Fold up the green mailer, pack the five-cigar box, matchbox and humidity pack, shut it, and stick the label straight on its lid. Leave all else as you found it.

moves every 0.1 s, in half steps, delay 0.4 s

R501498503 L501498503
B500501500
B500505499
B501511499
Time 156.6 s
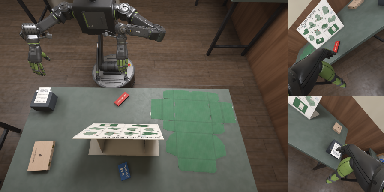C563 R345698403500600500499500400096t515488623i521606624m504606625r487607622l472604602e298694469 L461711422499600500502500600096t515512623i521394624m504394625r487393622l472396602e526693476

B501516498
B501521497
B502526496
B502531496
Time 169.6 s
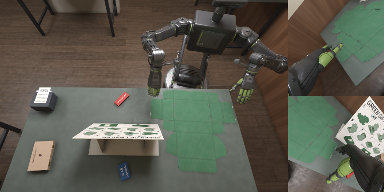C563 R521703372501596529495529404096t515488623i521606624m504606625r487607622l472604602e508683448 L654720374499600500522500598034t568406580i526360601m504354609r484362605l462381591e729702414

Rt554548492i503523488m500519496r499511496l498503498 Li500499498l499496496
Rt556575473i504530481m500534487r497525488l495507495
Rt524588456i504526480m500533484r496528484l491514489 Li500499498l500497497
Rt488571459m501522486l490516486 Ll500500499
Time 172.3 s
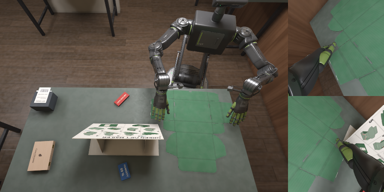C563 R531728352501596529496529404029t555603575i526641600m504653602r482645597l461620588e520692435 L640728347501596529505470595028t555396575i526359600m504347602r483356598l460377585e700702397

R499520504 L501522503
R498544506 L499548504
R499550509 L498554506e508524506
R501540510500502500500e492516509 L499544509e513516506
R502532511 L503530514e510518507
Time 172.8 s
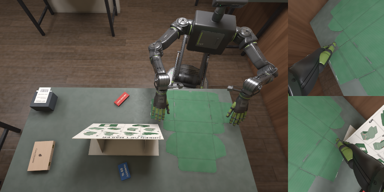C563 R531729352501596529496529404029t555603575i526641600m504653602r482645597l461621588e520692435 L640728347501596529505471595028t555396575i526359600m504347602r483356598l460377585e700702397

R501524513500500500500 L501522520e510516507
R501514520l499502497 L503512528
R502508530 L503506538i500498497
R502504544i500502497 L503502553503498499500i501498497
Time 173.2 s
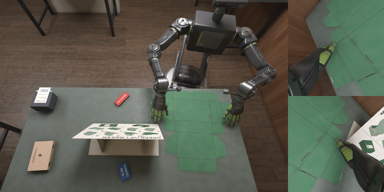C563 R530739353502596529495529405029t555603575i526641600m504653602r482645597l461621588e518697437 L640739348502596529505471595028t555396575i526359600m504346602r483356598l460377585e702706398

R501502556503498499500m500496505 L502502566m500505506
R500500565504496501500i501502497m500495506 L503502574504496501500m500506507
R501502570i501503496m500494507 L502500576i500497496m500506507
R503502572506496499500m500494507 L502500576506496499500m500506507e517498507
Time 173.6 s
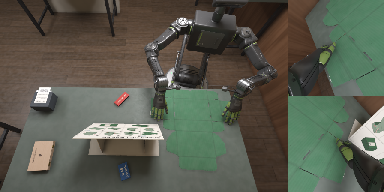C563 R531741358501596528495528404031t555603575i526642599m504657598r482645597l461620588e514699441 L640741354501596527505472596031t555396575i526358599m504343597r483356598l460377585e705709400

R501502570i500503495m500493507 L502502576m500506507e518484505
R502502566506496499500i500503495m500493508 L502502573504498498500i500498496m500507508e517480504
R502504562i500503495 L502502569506498499500i501498496e515476503
R500504553i500502497 L504502558506498499500m500508508e511480502
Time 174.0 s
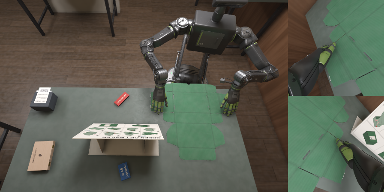C563 R530741371500596528497528404030t555603575i527642599m504656599r482645597l460620588e505701451 L640741369500596527503473596030t555396575i527358599m505344599r483356598l460377585e710711403

R502504544506498499500i500501498m500493508 L503502550506498499500i500499498m500508509e509484501
R501502534m500492509 L502504540e504486501
R500504529 L502504530i500500499m499508509e504490501
R501504520i501503496m500492509 L501504520i500498498e503490499
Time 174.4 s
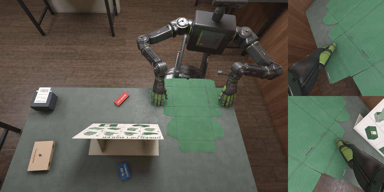C563 R530741384500596527499527404031t555603575i527643598m504655599r482645597l460620588e499701462 L640741383500596527501473596030t555396575i527358599m505345600r483355598l460377585e714707404

Ri501502498 L502504511e500498500
Li500498497e502506501
Ri500504495 Li500497496m500509509
Ri500503496 Li500498497m500509509
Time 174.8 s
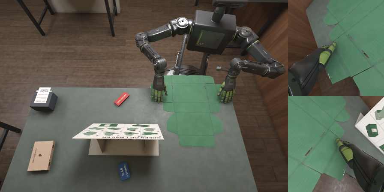C563 R530741390500596527501527404030t555603575i526641600m504655600r482645597l460621588e496701468 L640741390500596527500473596029t555396575i526359600m504346601r483355598l460377585e715703404

R500498507504498501500 L505498503504502501500i500498498m500509509
R501464517498484499500 L523472491499516502500i500498498
R507432533492468497500 L541446475491532503500
R524444554486454493500m501500499 L552450458484542506500i501498497m500499499
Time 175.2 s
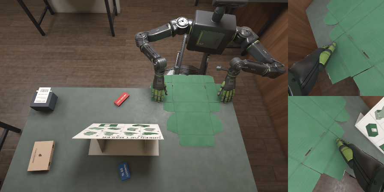C563 R530741390500596527501527404031t555603575i527645596m504654601r482645597l460621588e496701468 L640741390500596527500473596030t555396575i526357598m504346601r483355598l460377585e715703404

R542482571483444489500m500505494 L554474445483550511500m500494494
R550508579482438488500m500506494 L552500433483554515500m500493493
R554516584480436487500m500504496 L552514426482556517500i500498498
R556518585481436485500 L552520422482556517500
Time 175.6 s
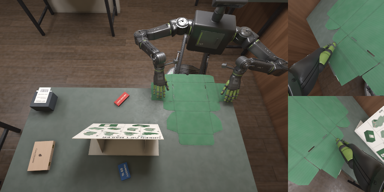C563 R531732395497597522517522404027t555603575i527644596m504647609r482645597l460621588e494699472 L646734386503598521516479596026t555396575i526356597m504354610r483355598l460377585e721700408

R555520583481438485500 L552520422481556518500
R551526575482444483500 L552520422481556518500
R548532566486450486500 L552520422482554517500i500501501
R540546544489464488500 L545524422481552518500
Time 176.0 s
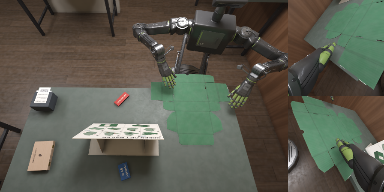C563 R542734412499600507560506420030t555603575i527644596m504653602r482645597l460621588e491699490 L657734371498600508555494583030t555396575i527355596m504347603r483355598l460377585e736701421

R533558522494478491500 L532530423482552519500i500501501
R521560509497488493500 L513538427484548521500i500501501
R511556502 L492546430487542523500
R503544502 L480546443491532521500
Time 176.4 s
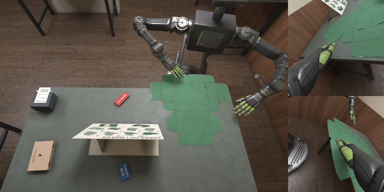C563 R553740427508600496586491450030t555603575i527644596m504653602r482645597l460621588e491696504 L668738354486599497583513554030t555396575i527355596m504347602r483355598l460377585e740704427

R501534503 L477538456493524517500
R501528503 L478534461494520516500
R501524503r500499501 L471530468497516512500
R500512500 L451518484498508506500
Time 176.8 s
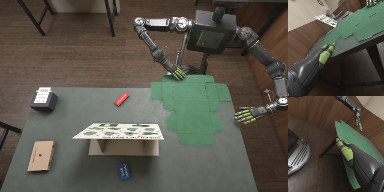C563 R557753429513599494589486457031t555603575i527644596m504654601r482645597l460621588e491698504 L669748338468595494592532522029t555396575i527357597m504347602r483355598l460377585e729713416

L435504497e478504490
Rr500498502 L428500503e489504498
R501498503r500498503l500500499 L428498503
L428500503
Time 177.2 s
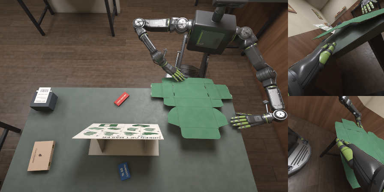C563 R557759429513599494589486457030t555603575i527645596m504653602r482645596l460621587e491699504 L662755331457590497590543508029t555396575i527357597m504347602r483355598l460377585e710717405

R500494500l500500499 L426502503
R501478498r500499502l500503496 L428500503
R501460496 L436498503
R501448496r499500500 L464498503
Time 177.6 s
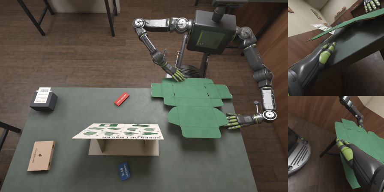C563 R557759429513599494589486457030t555603575i527645596m504653602r482645597l460620588e491700504 L646755330458591497590542508029t555396575i527357597m504347602r483355598l460377585e705718403

R505442489498504499500
R511444476498506496500
R516456455496510495500r500499500e497508464
R523476426496512492500e499522437
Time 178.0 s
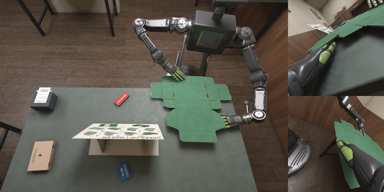C563 R557753428513599494589486457030t555603575i527645596m504653602r483644599l461620589e491699504 L631756331458591497590542508029t555396575i527357597m504347602r483355598l460377585e698719401

R528496411496514492500r500499500l499502497e503530420
R530508412496514492500r500505494 L500498500
R525514423494512494500
R519522443494508494500
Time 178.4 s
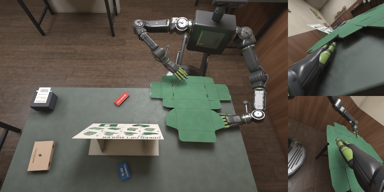C563 R560742418516598491585481452030t555603575i527645596m504653602r483640603l461621588e491701496 L631756331458591497590542508029t555396575i527357597m504347602r483355598l460377585e698720401

R514530461495506497500
R509538479
R505542489
R502546494
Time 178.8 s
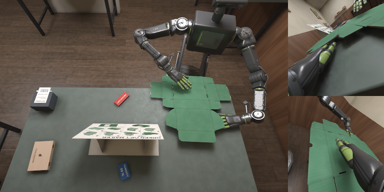C563 R566745402520597487580476446030t555603575i527645596m504653602r483642602l461620589e492706483 L631756330458591497590542508029t555396575i527357597m504347602r483355598l460377585e698720401

R502542497r499502498
R502528501r498501498
Ri500499500
Ri500498502m499496505r498500500l500502497 Li501499498
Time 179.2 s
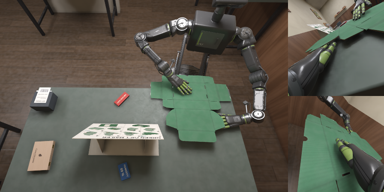C563 R567753397521597485579474445031t555603575i527645596m505654602r484644599l461620589e494710479 L631756330458591497590542508029t555396575i527357597m504347602r483355598l460377585e698720401

Rm499495506r497499500l499502497
R499514504i500498502m499494507r497499500l499502496 L492492502499502497500
Rl499502496 L469476503500506493500
R499514504m500493508r498498500l500502495 L447460508501508488500i501498498
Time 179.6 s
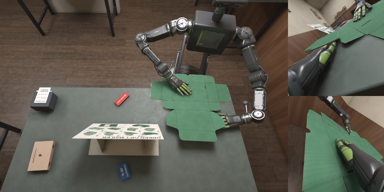C563 R568756396523596482578470445033t555603575i527646595m505657598r484647596l461621588e494712479 L631756331458591497590542508029t555396575i526357598m504347602r483355598l460377585e698720401

Ri501498501l500500499 L441450516499504490500e484468487
Ri501498502r498499499l500501498 L448446528499502494500t500500499i500499499e508474496
Ri501498501m500492509r498498500l500499501 L459444540499500497500
Ri501498500m500491510r498497502l500499501 L471446548501500496500t502500498i500501501
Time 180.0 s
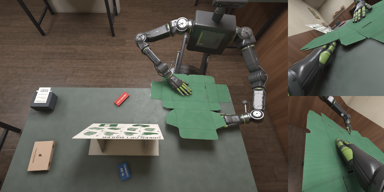C563 R568756396524595481578470445032t555603575i526645596m504656599r482647596l460622587e494713480 L627753331461592498592539506029t555396575i527357597m504347602r483355598l460377585e696718400

Ri502499499r499496503l500499501 L484450557501500496500t503500498
Ri502500498m501491511r499496504l500499501 L494458566498500496500t504500498i500500501
Ri501497502m501490511r500497505 L503466572498500496500
Ri500498502m500489512r500497505l500501500 L506476574501502496500t504500498
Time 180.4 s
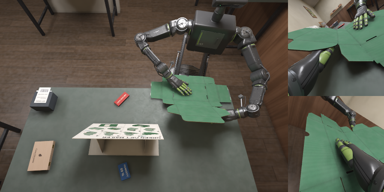C563 R568755396525595481578469445032t555603575i526645595m504657597r481647592l460623585e494713480 L617742337465594499594535505029t553396575i527356596m504347602r483355598l460377585e696713398

Ri500497503m500488513r500497505l500501500 L507490577t504500498e548488518
Rm499488513r500497505 L507502577499500497500t503500499e546496521
Ri499498503r500496505 L508514575501500496500t505501499e540504522
Ri499498503m499487514r500496505 L505524571t506502500e536504522
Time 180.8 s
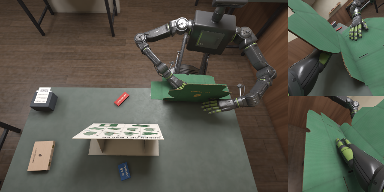C563 R568756396524595482578470445032t555603575i528645593m505656598r481646594l460622585e494713479 L616735351468595498595532505029t553395574i527356597m504347602r483355598l460377585e706711401

Ri499498503m499487514r500496505 L506536567501502496500t505502500
Ri499498503m499486514 L507536555t505502500
Ri499498503m499487513r501496505 L503522531t506503501
Ri499500500 L500502500
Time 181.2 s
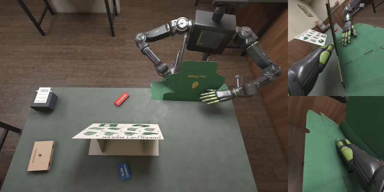C563 R568756396524595481578470445031t555603575i528644595m505655599r482645596l460623585e494712479 L617737369471596499596529505028t553394573i527356597m504347602r483355598l460377585e717710407

Ri499500501m498486513 L494476458499502502500t510505502
L493458421498502503500t509505502
Ri499499502m498486514 L495464400497502505500t505504502
Ri499497503 L500482396498502506500
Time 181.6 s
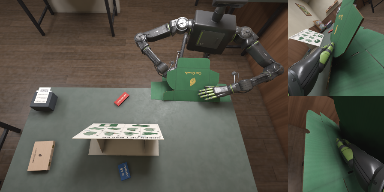C563 R568756396524595481578469445030t555603575i527643596m505654601r482645597l460623585e494712479 L618741376472596499596528506026t550393572i527356597m504347602r483355598l460377585e721711409

Rm498485514 L510504399499500504500t501501501
Ri500497503r501497504 L527520405499500504500t498499501e456500480
Ri500497504m498485514 L551530421499500504500t498498500
Rr502497504 L570534439498498503500t496498499
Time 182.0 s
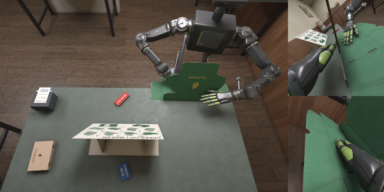C563 R568756396524595481578469446031t555603575i527644596m505654601r482645597l460623585e494712479 L617735359469595499595531504032t560398575i527356597m504347602r483355598l460377585e713710404

Rr502498503 L582530463498494496500t497498499
Rm498485514 L592522489499488490500
Rr501498502 L594510515501484484500t499499500
Rr501497503 L593502531503482478500e585478542
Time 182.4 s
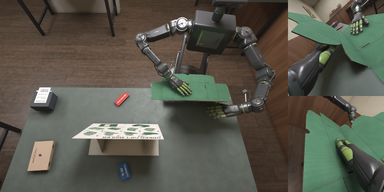C563 R568755396524595481578469446030t555603575i527643597m505654601r482645598l460623585e494713479 L625739340466594499594534504031t559398575i527356597m504347602r483355598l460377585e704711400

L581500540504480476500e579470541
Rm498485514 L560500543504482476500t497499500
Ri499498502r501499501 L521502548504484476500t496499500
L488500550506488477500t498499500
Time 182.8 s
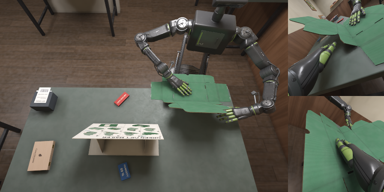C563 R568755396524595481578469446030t555603575i527643597m505654602r482644599l460623585e494713479 L645744340474597497596526513030t556396575i527356597m504347602r483355598l460377585e714712405

Ri500499501r501499500 L475498555505490482500t502501500
Rm497486514r501499500 L476496561503494488500
Rr501499500 L486492568503498495500
Rr501499499 L493488568i500503503
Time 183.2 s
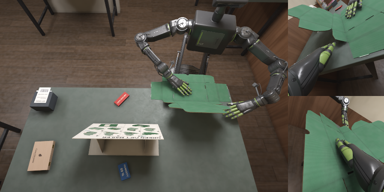C563 R568755396524595481578469446029t555603575i526643598m505653602r482644599l460623585e494713479 L655744350492600497596508526029t553395575i527356597m504347602r483355598l460377585e727706413

Rm497487513r501500498 L489484567i500503502
Ri500499501r501500498 L480482566500500500500i500501501
Rr501498499 L472480563i501498497
Rm498485514 L466482559i502497496e503484499
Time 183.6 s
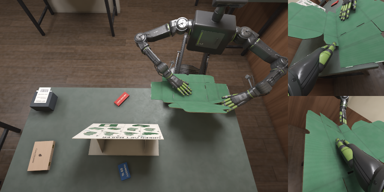C563 R568755396524595481578469446030t555603575i527643597m504653602r482644599l460623585e494713479 L651743363500600500595500530030t556396575i526357597m504347602r483355598l460377585e731704416

Rr500499500e502496489 L459486554501498498500i502497496e493488488
L453492545501496498500
Ri501498503m499485514r500500501 L442498526502490501500i502498497
Rm499484514r500500502 L432506508502486501500i501500500m501499499
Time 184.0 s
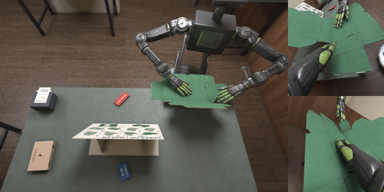C563 R568756396524595481578469446031t555603575i526644596m504655601r483644596l460623585e494713479 L647739378500600499595500531029t556396575i525359599m504347602r483355598l460377585e735703420

Rr499501502 L432510490500486500500i500501501
Ri501497503m499483515 L442514483500486500500i499501502
Rr499500501 L467510488
Rr500499502 L501500498500500500500
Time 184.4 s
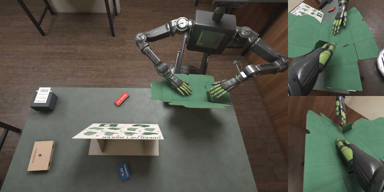C563 R568756396524595481578469446031t555603575i526644596m504654601r483644596l460623585e494712479 L635738386500600500593500536030t556396575i528356595m504348603r483355598l460377585e731701415

Rm498483516 L537488513499508502500
Ri500498502m498482516r499500500 L564482519499512502500
Rr499499502 L580480510500514500500
R495510504511500509500 L584482503500514500500
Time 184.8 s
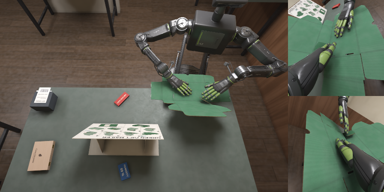C563 R568756396524595481578469446030t555603575i527644597m504654601r482646597l460623585e494712479 L625740383500600501590500543030t556396575i527357597m505346602r483356598l460377585e721703408

R492488504514498512500i501498502r500499500 L588486506501514503500
R487466506514496514500m499482516 L591492515499512509500
R487452506512496515500i500501500m499485513 L592496528498508513500
R489444505510496514500i500501499m500490509 L580498534497506512500
